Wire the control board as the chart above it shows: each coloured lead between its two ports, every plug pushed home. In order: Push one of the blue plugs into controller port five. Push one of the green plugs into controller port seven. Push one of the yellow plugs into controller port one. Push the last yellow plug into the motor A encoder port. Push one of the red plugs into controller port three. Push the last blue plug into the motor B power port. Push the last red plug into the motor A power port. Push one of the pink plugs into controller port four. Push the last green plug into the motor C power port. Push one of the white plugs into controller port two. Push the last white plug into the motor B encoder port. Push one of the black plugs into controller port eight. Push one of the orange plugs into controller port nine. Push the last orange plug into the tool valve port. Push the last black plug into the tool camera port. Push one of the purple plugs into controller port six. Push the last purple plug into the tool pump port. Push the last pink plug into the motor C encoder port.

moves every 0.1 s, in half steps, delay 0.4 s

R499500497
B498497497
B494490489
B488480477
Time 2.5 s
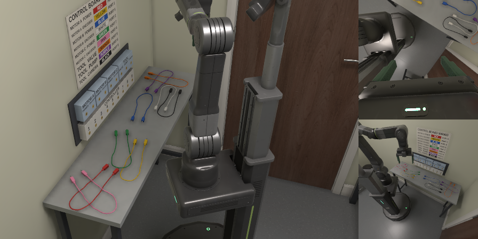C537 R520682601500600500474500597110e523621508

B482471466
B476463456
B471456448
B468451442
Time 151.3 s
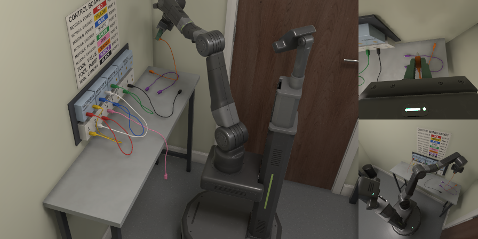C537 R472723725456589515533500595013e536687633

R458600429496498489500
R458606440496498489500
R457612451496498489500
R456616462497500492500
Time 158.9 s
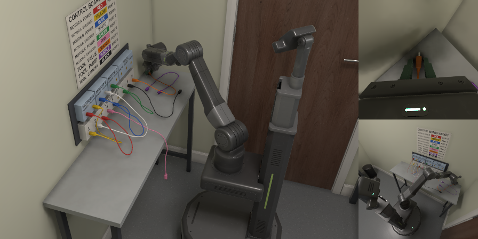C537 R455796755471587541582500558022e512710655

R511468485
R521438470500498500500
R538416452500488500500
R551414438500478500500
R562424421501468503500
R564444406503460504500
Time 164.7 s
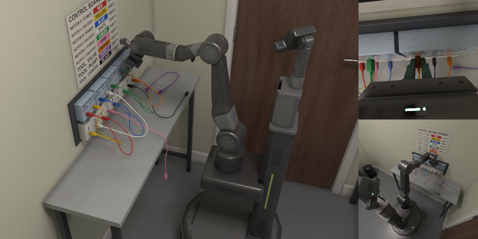C537 R432747666452586515529500596013e535680606

hold
R508488497
R523464493
R548448501501510498500
R582458523500532496500
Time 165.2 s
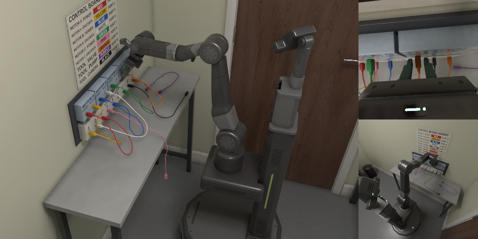C537 R432747666452586515529500596027e536680606

R606484543496550494500
R612514553495560496500
R609536554496566494500
R605550545494568493500
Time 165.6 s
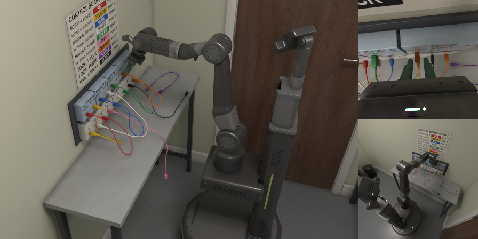C537 R439740667454587518535499594025e543678603

R602558537494570495500
R600562532495570496500
R599564529495570496500
R600566527493570497500
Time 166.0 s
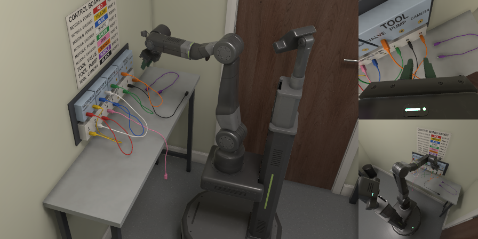C537 R463744678469589533573500569025e551677600

R598570526492568498500
R597574528492568498500
R592578530494564499500
R576580531496550500500
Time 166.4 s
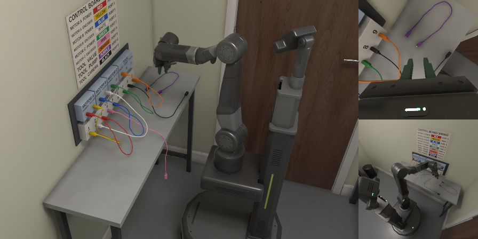C537 R484757685490592539597500524025e552677601

R555578528498534499500
R529566523498518499500
R511546514
R504522506
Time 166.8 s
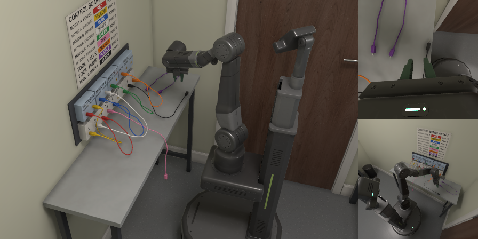C537 R505773692508594534597500476025e548678607

hold
hold
hold
hold
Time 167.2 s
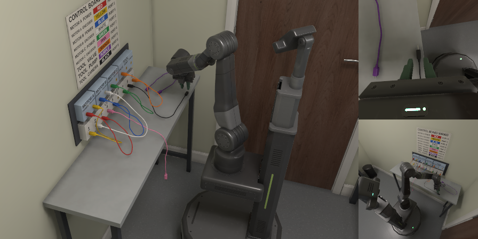C537 R510786696512594531593500464025e543680613

hold
hold
R498500499
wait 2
R501498498
R501500498
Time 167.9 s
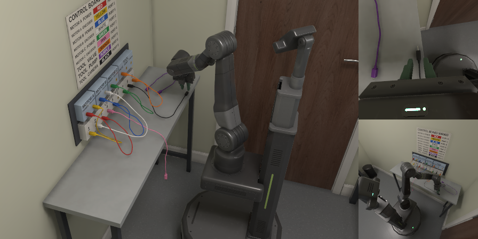C537 R510786696512594532594500465025e543680613

R505518504
R507540512500502500500
R508548515
R507542512
R506526507
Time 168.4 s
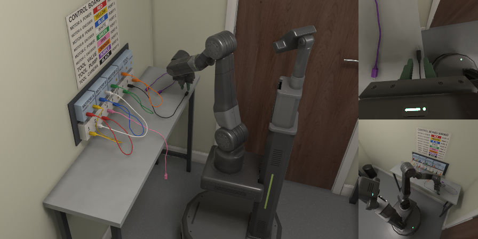C537 R510788697512594532594500465025e543680614

hold
hold
R501498498500500500475
hold
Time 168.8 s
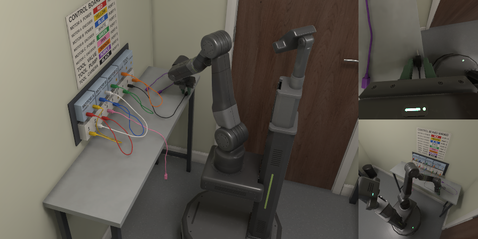C537 R512797700513594531593500464025e539682620

hold
hold
hold
hold
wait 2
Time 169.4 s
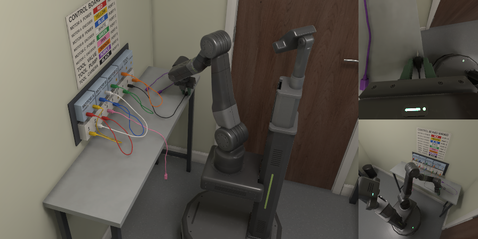C537 R512797700513594531593499464013e539682620

R496472489
R489442481502496501500
R470424484502478501500
R450424494500458500500
R438434504500446500500
R431448510500438500500
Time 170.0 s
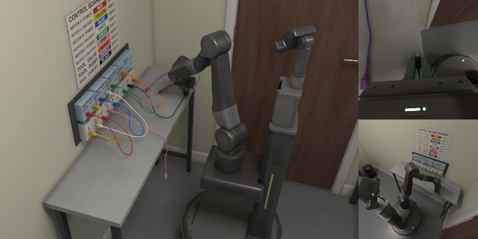C537 R511793699512594531593500464013e541680616

R429456510504436502500
R429462510507436503500
R429466506513436506500
R428472503516436508500
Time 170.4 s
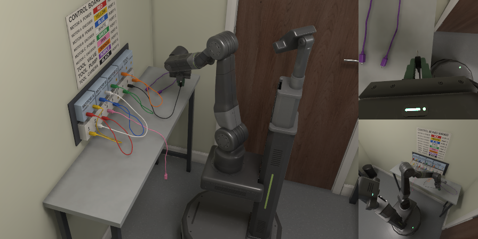C537 R500778698501594534600500496013e544679611

R428470499514436509500
R430462493510438507500
R443430484504444502500
R459398474499452497500
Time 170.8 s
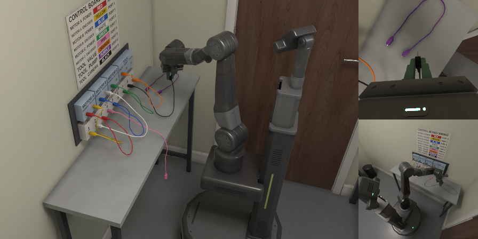C537 R484770700482591537590501543013e544679610

R470380470495458496500
R472386471494462493500
R452420471493460488500
R431462472492462483500
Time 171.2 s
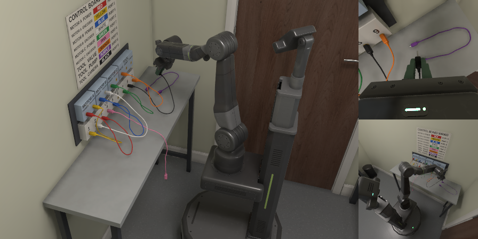C537 R471758698464589529563500578013e545679609

R426516487493476486500
R434550504496490494500
R446550512
R457532511
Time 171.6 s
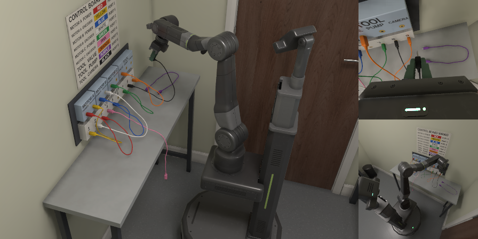C537 R461738691464592515537500593013e540680612

R478514505500500500500
hold
hold
hold
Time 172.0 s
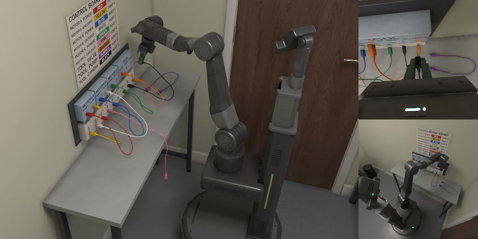C537 R448746692468594510530500595013e529684619

hold
hold
hold
hold
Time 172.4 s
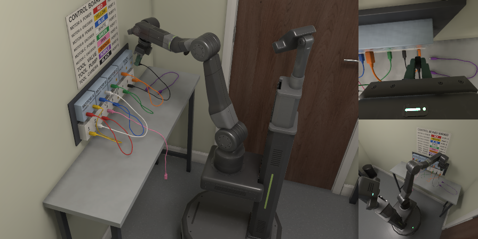C537 R446747693468594509530501596013e528685619

hold
hold
hold
hold
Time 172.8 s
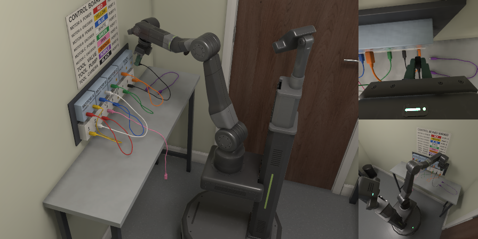C537 R446747693468594509530501596013e528685619

hold
hold
hold
R500498500
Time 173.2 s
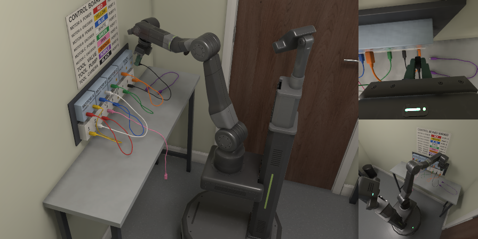C537 R446747693468594509530501596013e528685619

R496498503
R492498503501500498500
R493498501
R493498501
R493498501
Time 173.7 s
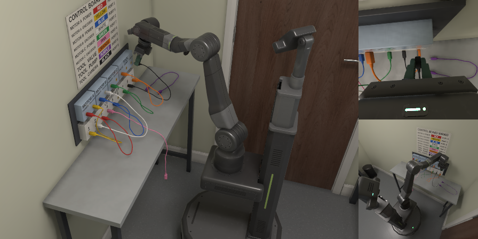C537 R445747693468594509530501596013e527685620

R490498502
R490496502
R490498502
R490498502
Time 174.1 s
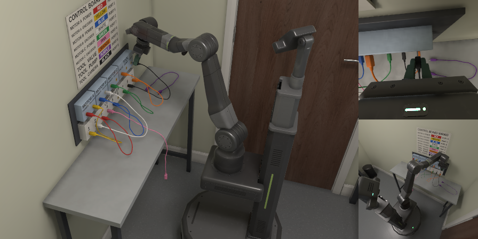C537 R443747694469595509530500596013e525686621

R488498503
R485498504
R490498502
R498498499
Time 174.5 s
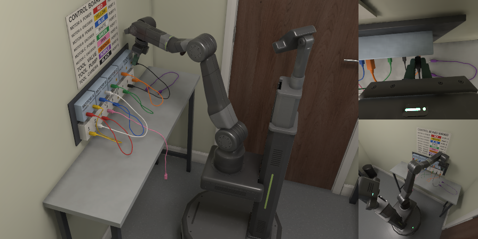C537 R442747694469595509530500596013e524687622

R501498498
hold
hold
hold
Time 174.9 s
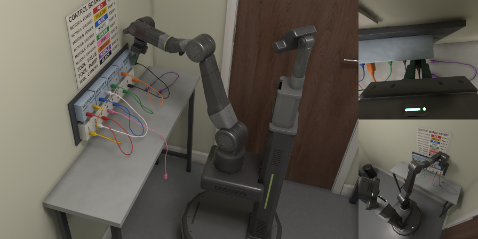C537 R441747695469595510530500595013e523688622

hold
R501496498501500503514
R501496498501500503512
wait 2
R508484497
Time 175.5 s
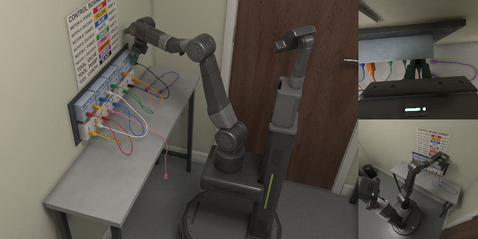C537 R441747695468594510530500595013e524687622

R518456495500498500500
R539444505501484503500
R564458524502462505500
R577484539500446509500
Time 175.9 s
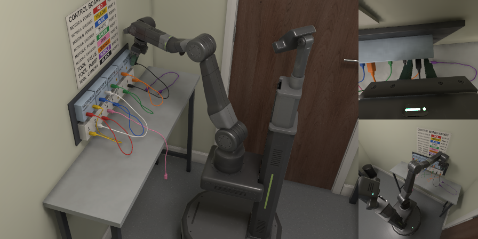C537 R441747695468594510530500595027e524687622

R579508544499438511500
R575526542499436511500
R572534539499436511500
R570538535498436510500
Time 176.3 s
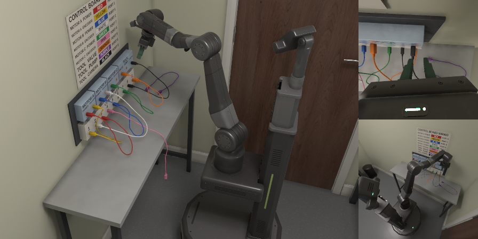C537 R453738699463593502505500600025e531685623

R569540533496436509500
R566548529494434508500
R564562524494434508500
R544582510495448506500
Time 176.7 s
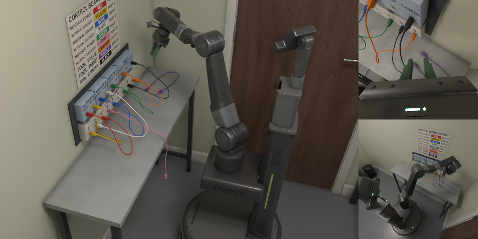C537 R469745708459589481458500591025e533688635

R512602488496472503500
R490608471
R482600467500498500500
R483582474
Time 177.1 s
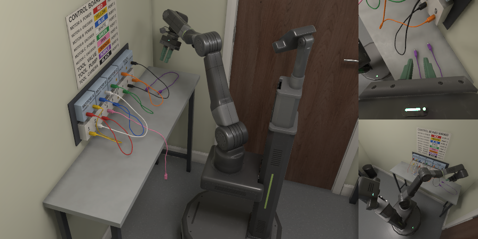C537 R481759714467586460423499563025e532697649

R487564481
R493538486
R499514493
hold
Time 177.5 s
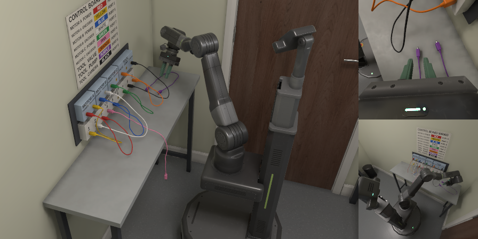C537 R478781708469585458420500560025e528699651

hold
R493520488
R487540476
R486544473
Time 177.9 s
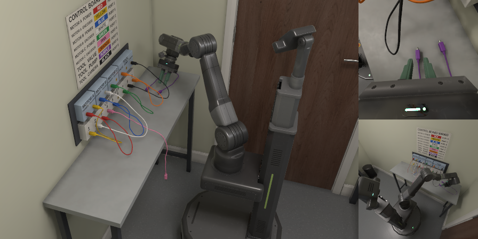C537 R477786707469585458420500560025e527699651

R490534480
R494520488
hold
hold
hold
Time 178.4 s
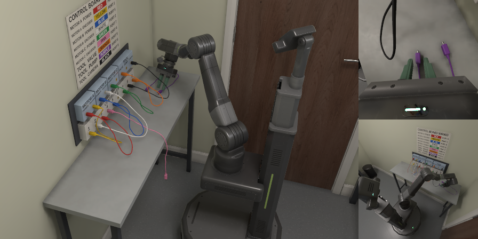C537 R475794703469585458420500560025e525700651

hold
R502498496501500498475
hold
hold
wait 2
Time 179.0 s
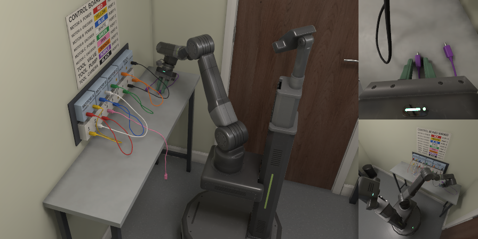C537 R474796702469585458420500560025e525700651

hold
hold
hold
R507468508
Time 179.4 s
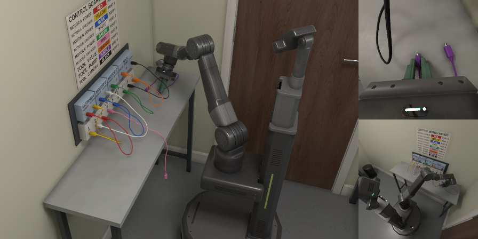C537 R474796702469586458420500560013e525700651

R514434518
R521402525
R526386530
R527378533
R524376533499504502500
R519380531499518502500
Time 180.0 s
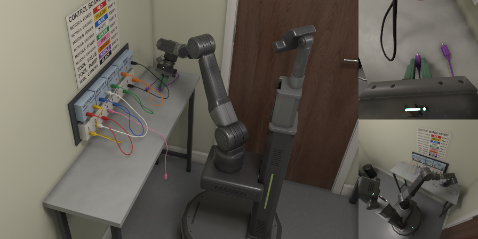C537 R476787705469586458420500560013e528698649

R510386527496536503500
R500398522496552505500
R493410519497562505500
R491414518499568506500
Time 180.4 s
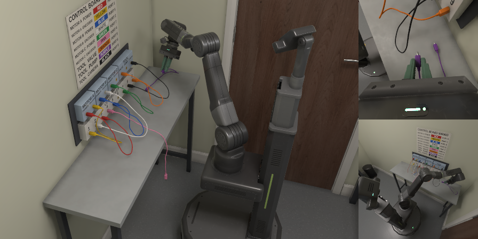C537 R481760712468586460422500562013e532696648

R491410518499568506500
R491400518498568510500
R491390518498566514500
R492380516500566518500
